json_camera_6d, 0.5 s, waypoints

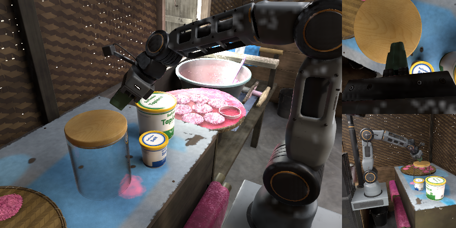R -138 -30 716, -66 66 35, -5 -51 86, 0. Camera 583, 1 -86 -50
{"arm": {"position": [-0.138, -0.030, 0.716], "rotation": [-0.750, -0.549, -0.368, -0.049, -0.508, 0.860], "gripper": 0.000}}

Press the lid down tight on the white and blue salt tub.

{"arm": {"position": [-0.046, -0.014, 0.774], "rotation": [-0.763, -0.536, -0.360, -0.049, -0.509, 0.860], "gripper": 0.000}}
